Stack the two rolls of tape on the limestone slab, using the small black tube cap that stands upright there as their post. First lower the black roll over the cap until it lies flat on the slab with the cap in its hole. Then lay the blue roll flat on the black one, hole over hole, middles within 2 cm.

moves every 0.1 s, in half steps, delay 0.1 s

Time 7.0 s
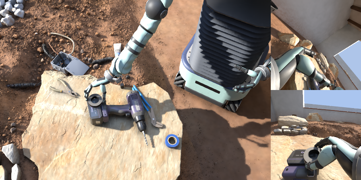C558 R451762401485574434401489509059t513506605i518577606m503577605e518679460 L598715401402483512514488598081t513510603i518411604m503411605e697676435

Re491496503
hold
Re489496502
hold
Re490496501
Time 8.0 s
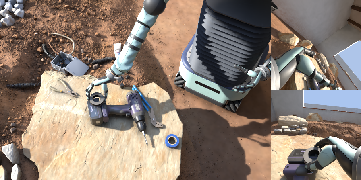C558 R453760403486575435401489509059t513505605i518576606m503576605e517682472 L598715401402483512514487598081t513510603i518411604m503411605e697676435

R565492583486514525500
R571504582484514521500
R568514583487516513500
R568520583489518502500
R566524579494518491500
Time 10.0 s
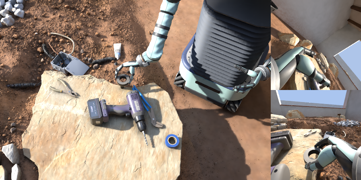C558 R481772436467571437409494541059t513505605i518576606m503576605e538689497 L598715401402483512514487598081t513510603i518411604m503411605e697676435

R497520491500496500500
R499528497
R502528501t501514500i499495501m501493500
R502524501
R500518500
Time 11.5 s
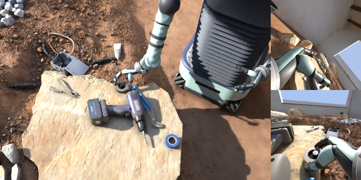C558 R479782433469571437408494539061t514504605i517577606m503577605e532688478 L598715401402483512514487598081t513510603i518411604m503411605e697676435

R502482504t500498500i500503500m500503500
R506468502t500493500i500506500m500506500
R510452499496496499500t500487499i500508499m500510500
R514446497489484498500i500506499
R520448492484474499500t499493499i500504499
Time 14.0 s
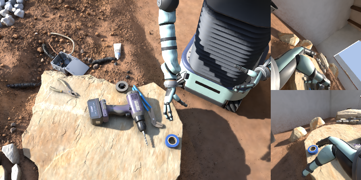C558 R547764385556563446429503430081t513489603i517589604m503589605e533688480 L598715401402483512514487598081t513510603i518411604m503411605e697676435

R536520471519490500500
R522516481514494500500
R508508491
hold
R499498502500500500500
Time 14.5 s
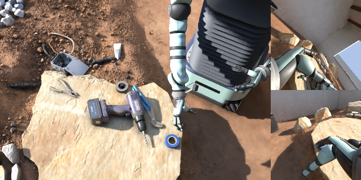C558 R556769378560570461435515425081t513489603i517589604m503589605e542688468 L598715401402483512514487598081t513510603i518411604m503411605e697676435

hold
hold
R500494500t500498500
Rt515507502i501506498m500503500
Rt541532498i502515492m500510497
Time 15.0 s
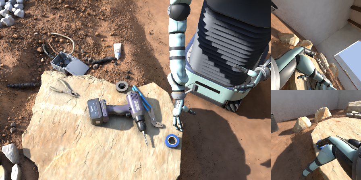C558 R556769378560570461435515425081t513489603i517589604m503589605e542688468 L598715401402483512514487598081t513510603i518411604m503411605e697676435

Rt550558483i504525483m500527490
Rt531575466i504525481m500528488
Rt496569462m500526484
Rt481544475i501508492m500513490
Rm500507493
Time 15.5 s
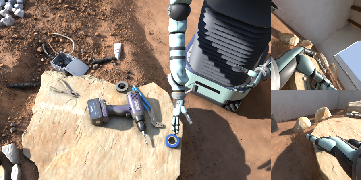C558 R556769378560570461435515425040t565566575i522616587m503621593e542688468 L598715401402483512514487598081t513510603i518411604m503411605e697676435

Ri500500499
R501496498502500501500t495503499i501504496e512502496
R500498493513498499500e541500484
R499504490527498496500
R501512491534500496500t499501499e528484449
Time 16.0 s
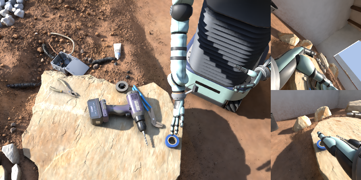C558 R556769377561571464436518426024t547587563i522618584m503628586e546688467 L598715401402483512514487598081t513510603i518411604m503411605e697676435

R500514488534500499500i500500499e501478436
R500512486529500500500t501500500e484474432
R499512487523500498500e478470431
R498510492513500499500i500500499e480470439
R497506498507500500500i500503496e486476455
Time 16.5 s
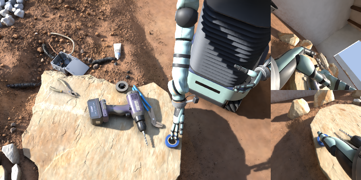C558 R556774374564576485437540433023t548587563i522617585m503628586e547682451 L598715401402483512514487598081t513510603i518411604m503411605e697676435

R496500509e493496496
R504496524t499500500e500520536
R508496536e503530562
R510496547e505532573
R509496559e511530581
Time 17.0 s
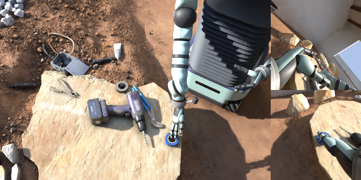C558 R556775378563576488437542435024t547587563i522618585m503628586e546684454 L598715401402483512514487598081t513510603i518411604m503411605e697676435

R508496568e515524584
R503498572e511518579
R499498571e498512575
R496500572e479508572
R490500570e468502567
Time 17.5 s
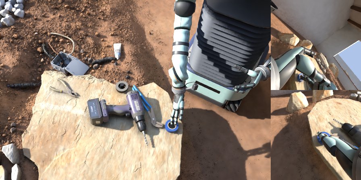C558 R557775396563577488437542435024t547587563i522618584m504628586e548690477 L598715401402483512514488598081t513510603i518411604m503411605e697676435

R489500560e472500553
R489498546e481498540
R491498532m500500501e488498526
R494496520e492498516
R496490509500500500500e492498509
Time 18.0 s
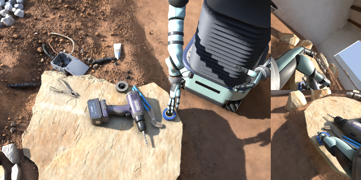C558 R555776410563576487437542435024t547587563i522618584m504629586e543690491 L598715401402483512514488598081t513510603i518411604m503411605e697676435

R497482501i500499500m499500500e490498508
R492472497496502502500m500502498e488498514
R486466496491506506500e497498522
R476470496485510509500i501504495
R466478494478516515500
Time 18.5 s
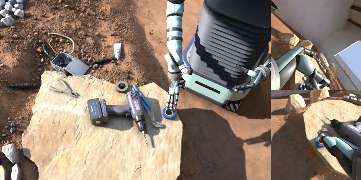C558 R552771410561578484434538435023t547587563i522616587m504630585e541689496 L598715401402483512514487598081t513510603i518411604m503411605e697676435

R461486494476518518500m500499501
R459494493476518518500i500503496
R459502493476518518500
R460506495476518518500
R464508496477516516500
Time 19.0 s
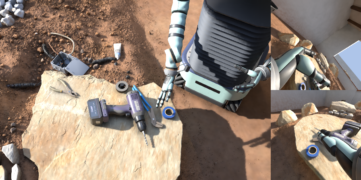C558 R541768407545579459421514441024t547587563i522618585m504629585e550689500 L598715401402483512514487598081t513510603i518411604m503411605e697676435

R473508497481512514500
R482508495485510512500
R489508498490508508500
R494504501
R499500502499502502500
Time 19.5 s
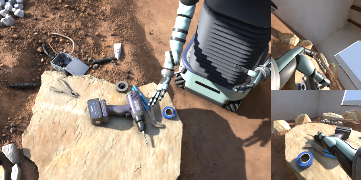C558 R534771405531576442414496449024t547587563i522618585m504629585e556690494 L598715401402483512514487598081t513510603i518411604m503411605e697676435

R500498500
hold
hold
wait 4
Rt503499501i500501499m500499501
Rt516484510i499494506m500494506
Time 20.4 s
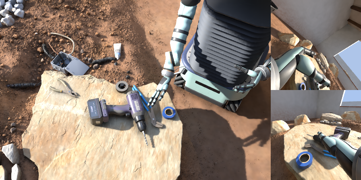C558 R534771405530576442414495449024t547587563i522618584m504629585e557690493 L598715401402483512514487598081t513510603i518411604m503411605e697676435

Rt518460525i497483514m500484513
Rt499437537i496475518m500470517
Rt463424533m500469513
Rt451440518i498486507m499480507
Rt465464504m499490502
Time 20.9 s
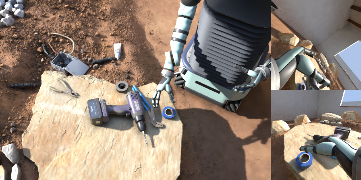C558 R534771405530576442414495449067t542515605i518594602m504596604e557690493 L598715401402483512514487598081t513510603i518411604m503411605e697676435

Rt485483497
Rt492493498
R504508491500496500500t494503500i500495501m500494500
R510528473500486500500
R512540467500482500500i500496501
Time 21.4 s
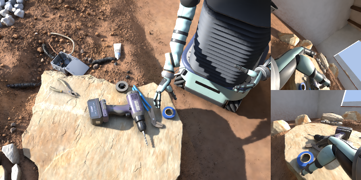C558 R535773404531576443415495447081t513493604i517586605m503587605e556690492 L598715401402483512514488598081t513510603i518411604m503411605e697676435

R510538471500486500500t500503501i500498501m501500500
R508528477500490500500t500499500i500499500m500498500
R505518484t500499500m500498500
R504510493
hold
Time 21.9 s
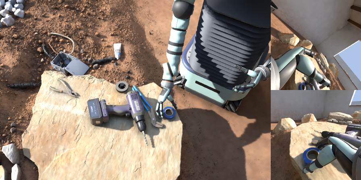C558 R537782397537575445421495439076t513495605i517583606m503584605e547689473 L598715401402483512514487598081t513510603i518411604m503411605e697676435

hold
hold
Rt500505500i500495500m500495500
Rt500511500i500489500m500489500
Rt500511500i500489500m500488500
Rt500509500i500496500m500495500
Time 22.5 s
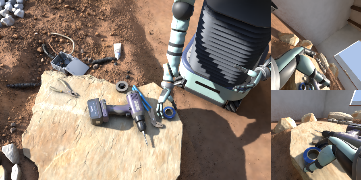C558 R537782397537576446421495439065t513500605i517577606m503578605e547689471 L598715401402483512514487598081t513510603i518411604m503411605e697676435

Rt500499500m500500499
Rt500504500i500497500m500499500
Rt500510500i500493500m500496500
Rt500514500i500491500m500495500
R495488504
R487472513t501514499i500491499m500495499
R471454529500504500500
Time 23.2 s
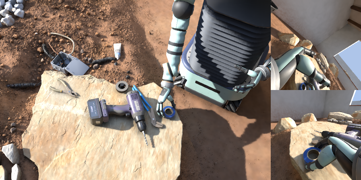C558 R536781397537576446421495439056t512505605i518573605m503573605e547689473 L598715401402483512514487598081t513510603i518411604m503411605e697676435

R454444549500508500500
R441442562497512501500i500492500
R435448567497514501500
R431456569498516499500
R428462570498516499500
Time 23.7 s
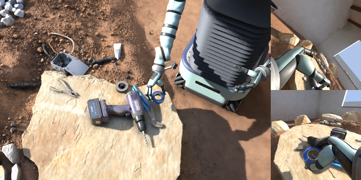C558 R522767412531576443415495447056t513505605i518573605m503573605e546689500 L598715401402483512514488598081t513510603i518411604m503411605e697676435

R427466572499516502500
R427470572499516502500
R426476573497516501500
R424482572500516500500
R424492572500516500500
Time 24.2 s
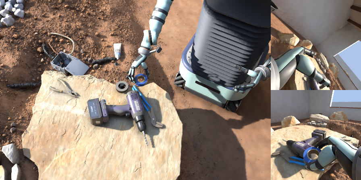C558 R501760432523576439408495460056t513505605i518573605m503573605e540684517 L598715401402483512514488598081t513510603i518411604m503411605e697676435

R426504573499516502500
R437520564499514502500
R451534549500512500500
R468540531500510500500
R485538516502508501500
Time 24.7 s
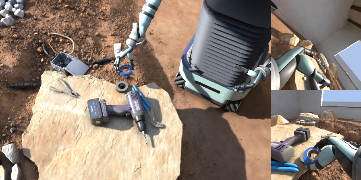C558 R483765448515575436404495473056t513505605i518573605m503573605e532681520 L598715401402483512514488598081t513510603i518411604m503411605e697676435

R497526505
R500510500
R502500501
R502496501500502500500
hold
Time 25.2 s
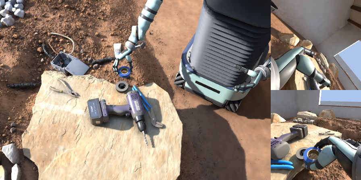C558 R482771449512576436403495475056t513505605i518573605m503573605e531683515 L598715401402483512514488598081t513510603i518411604m503411605e697676435

hold
R494498470
R488498442
R487500439
R490504450
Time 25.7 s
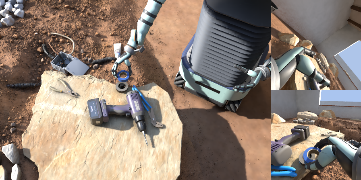C558 R480771441512576436403495476056t513505605i518573605m503573605e531684510 L598715401402483512514487598081t513510603i518411604m503411605e697676435

R492510464
R496516476
R499518490
R499516497
R500512500
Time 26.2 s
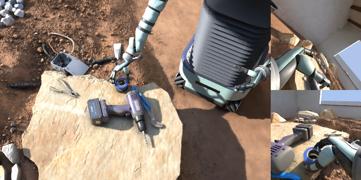C558 R479776434512575435403495476056t513505605i518573605m503573605e528686499 L598715401402483512514487598081t513510603i518411604m503411605e697676435

R500506500
R501502503
hold
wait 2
Rt500507500i500496500m500497500
R500494500t499500500i500499500m500499500
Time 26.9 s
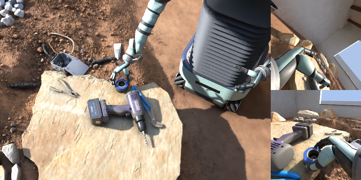C558 R479778434512576436403495476056t513505605i518573605m503573605e526686495 L598715401402483512514488598081t513510603i518411604m503411605e697676435

Rt500499500i500501500m500501500
R502492501t500499500i500502500m500502500
R501488503t500499500i500503500m500503500
R499484504t500498500i500503500m500503500
R501470510t500492500i500509500m500508500
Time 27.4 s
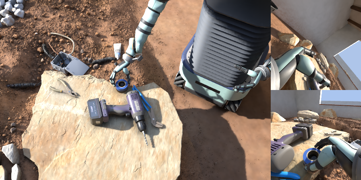C558 R479776434512576436403495476061t512502604i518575605m503576605e527686497 L598715401402483512514488598081t513510603i518411604m503411605e697676435

R503450514t500488499i500513499m500513500
R507430522t500490499m500511500
R512416529i500505499
R514420530
R513432528
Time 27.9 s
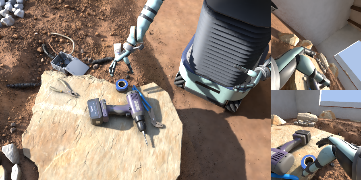C558 R480760440512576436403495476081t512490603i518589604m503589605e533683516 L598715401402483512514488598081t513510603i518411604m503411605e697676435

R510450521
R507464514
R505480508
hold
hold
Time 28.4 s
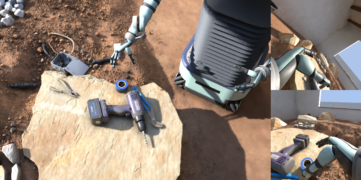C558 R482750444512576436403495476081t512490603i518589604m503589605e536678527 L598715401402483512514488598081t513510603i518411604m503411605e697676435

hold
hold
hold
hold
hold
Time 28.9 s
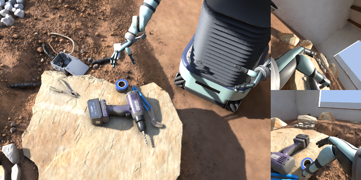C558 R482750444512576436403495476081t512490603i518589604m503589605e536678527 L598715401402483512514488598081t513510603i518411604m503411605e697676435

hold
hold
hold
hold
hold
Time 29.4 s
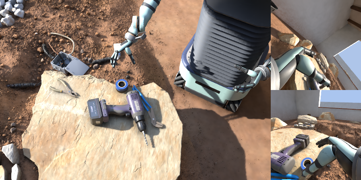C558 R482750444512576436403495476081t512490603i518589604m503589605e536678527 L598715401402483512514488598081t513510603i518411604m503411605e697676435

done
